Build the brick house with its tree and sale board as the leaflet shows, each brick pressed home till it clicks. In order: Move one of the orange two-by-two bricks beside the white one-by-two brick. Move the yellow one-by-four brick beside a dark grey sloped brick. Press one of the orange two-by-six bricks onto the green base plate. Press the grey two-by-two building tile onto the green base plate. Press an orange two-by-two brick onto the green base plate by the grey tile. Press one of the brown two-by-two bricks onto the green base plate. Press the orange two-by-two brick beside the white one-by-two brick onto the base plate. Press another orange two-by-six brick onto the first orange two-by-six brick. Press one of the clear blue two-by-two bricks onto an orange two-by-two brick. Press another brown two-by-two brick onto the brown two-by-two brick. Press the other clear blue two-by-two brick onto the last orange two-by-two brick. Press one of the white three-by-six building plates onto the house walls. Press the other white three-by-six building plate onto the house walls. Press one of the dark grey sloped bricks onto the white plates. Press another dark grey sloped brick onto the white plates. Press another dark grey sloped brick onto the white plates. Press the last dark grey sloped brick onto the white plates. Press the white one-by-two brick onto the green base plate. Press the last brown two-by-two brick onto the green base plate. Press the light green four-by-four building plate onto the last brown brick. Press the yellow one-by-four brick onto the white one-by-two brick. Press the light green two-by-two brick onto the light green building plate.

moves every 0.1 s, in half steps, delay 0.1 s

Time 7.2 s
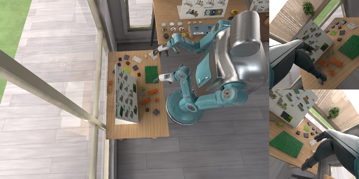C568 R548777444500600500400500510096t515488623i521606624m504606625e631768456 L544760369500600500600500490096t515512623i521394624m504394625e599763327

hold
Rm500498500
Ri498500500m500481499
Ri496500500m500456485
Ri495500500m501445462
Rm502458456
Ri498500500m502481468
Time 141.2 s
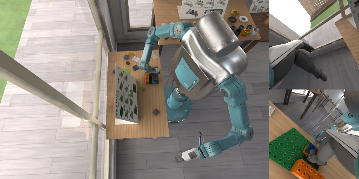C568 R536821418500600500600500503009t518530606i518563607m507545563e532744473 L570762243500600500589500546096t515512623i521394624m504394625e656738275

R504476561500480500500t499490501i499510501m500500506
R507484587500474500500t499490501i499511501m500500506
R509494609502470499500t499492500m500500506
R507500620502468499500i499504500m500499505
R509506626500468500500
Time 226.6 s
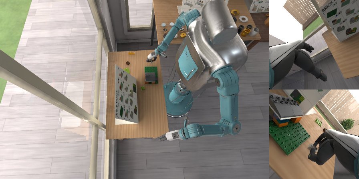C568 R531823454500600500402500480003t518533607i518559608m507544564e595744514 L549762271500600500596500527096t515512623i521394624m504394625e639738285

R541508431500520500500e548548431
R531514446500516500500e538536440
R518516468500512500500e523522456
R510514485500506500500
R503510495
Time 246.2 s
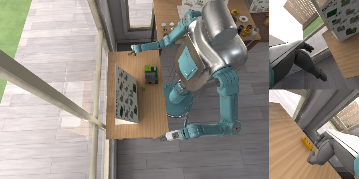C568 R486821483500600499479501598014t517526606i518565607m506544574e563762469 L549762271500600500596500527096t515512623i521394624m504394625e639738285

R490514511502524499500t500501500i500501500
R497508503
hold
hold
hold
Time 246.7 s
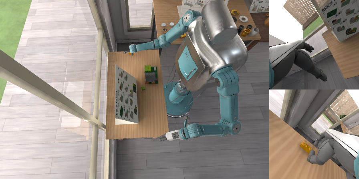C568 R483824486501600500498500600013t517527606i518566608m506544574e554758466 L549762271500600500596500527096t515512623i521394624m504394625e639738285

hold
R492510500501502502500
R486518502
R490520501
R498518499
R499516498
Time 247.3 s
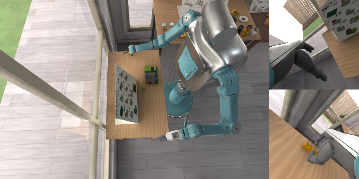C568 R481827487500600500499500600013t517527606i518566608m506544574e551757465 L549762271500600500596500527096t515512623i521394624m504394625e639738285

R500516500
R500512500
R500508500t500503500i500497500
Rt500505500i500495500
hold
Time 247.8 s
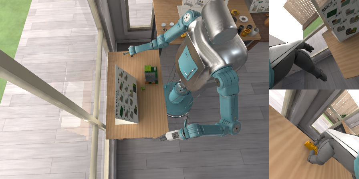C568 R481831486500600500499500600012t517528606i518566608m506544574e550756464 L549762271500600500596500527096t515512623i521394624m504394625e639738285

Ri501495500
Ri501495500
Rt500501500i501495500
Rt500499499i500498498
Rt501504497i501495496m501500498
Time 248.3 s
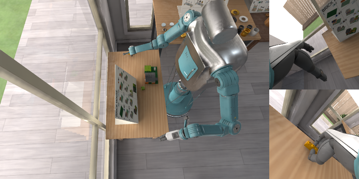C568 R481831486500600500499500600005t517532607i518560609m506544574e550756464 L549762271500600500596500527096t515512623i521394624m504394625e639738285

Rt501510495i501491494m501500497
Rt501511495m500500497
Rt501511495i502489495m500500497
R502494499t501511495m500500497
R505488497500498500500i503488494m500500497
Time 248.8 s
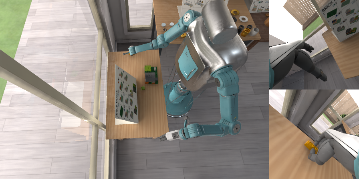C568 R481831486500600500499500600004t518533606i518559608m506544570e550756464 L549762271500600500596500527096t515512623i521394624m504394625e639738285

R517480485500488500500m500500497
R532472473500474500500
R555468456500456500500m500500497
R574470443500442500500
R587474431499434498500m500500497
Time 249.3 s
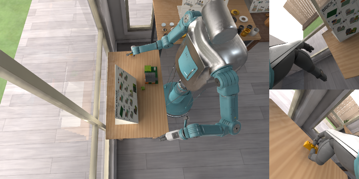C568 R487825481499600500481500598003t518533606i522559608m506544566e564763468 L549762271500600500596500527096t515512623i521394624m504394625e639738285

R594476425499430498500e619508551
R597480420500430500500e609494558
R597486420500430500500
R599490420499428498500
R597494420499428498500
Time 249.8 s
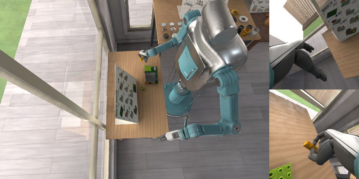C568 R511819462499600500428499569003t518533606i522559608m506544563e594764480 L549762271500600500596500527096t515512623i521394624m504394625e639738285

R595498423499430498500
R590504428500430500500e535466559
R575512440498438501500t502511494i498488493m500501499
R556518456498448499500
R534518474499462498500
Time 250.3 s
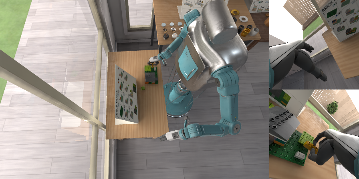C568 R535819443499600501401499514003t518533606i521559608m506544563e607757494 L549762271500600500596500527096t515512623i521394624m504394625e639738285

R517516487499476498500
R505510497498488499500
hold
hold
R500500500500500500500
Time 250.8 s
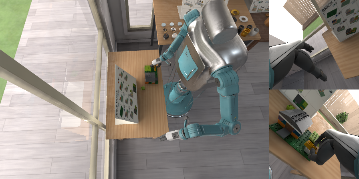C568 R539822439500600500400500494004t519533606i518559608m506545562e606754499 L549762271500600500596500527096t515512623i521394624m504394625e639738285

hold
R500502500502496499500
R500502500506490498500
R499504498506490498500
R499506498
R500508500
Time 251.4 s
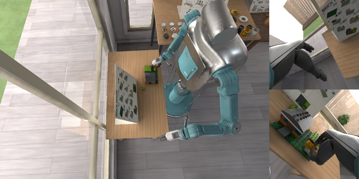C568 R539822439501600502401501489004t519533606i518559608m506545562e604754499 L549762271500600500596500527096t515512623i521394624m504394625e639738285

R499506502
R499508502
R501512502500498500500
R502516501
R502516501
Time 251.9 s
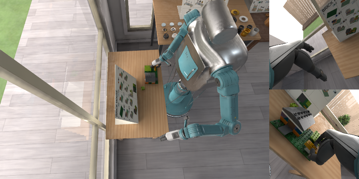C568 R539824439501600503401501488004t519533606i518559608m506545562e604754499 L549762271500600500596500527096t515512623i521394624m504394625e639738285

R505514503
hold
hold
R501504502t500506497i501494497
R500498500t500500501i500499500
R500492500t500499500i500501500
